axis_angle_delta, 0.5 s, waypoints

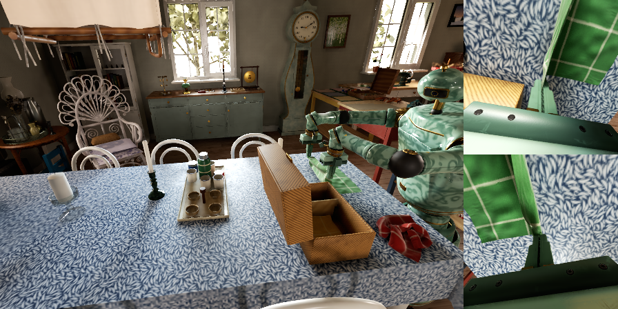R 621 -143 104, 0 -1 -100, 96 27 -1, 1. L 557 106 107, 1 0 -100, -96 -26 -1, 2. Base. Camera 857 1073 683, 16 -88 -44, -99 -17 -3

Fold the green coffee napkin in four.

right position: -1.6 -0.6 0.4; rotation: 0.46 -0.88 -0.09 2.7; gripper: 0.0
left position: -1.9 -0.7 0.5; rotation: 0.35 -0.94 0.02 2.1; gripper: 0.2
base: 0.0 0.0 0.0
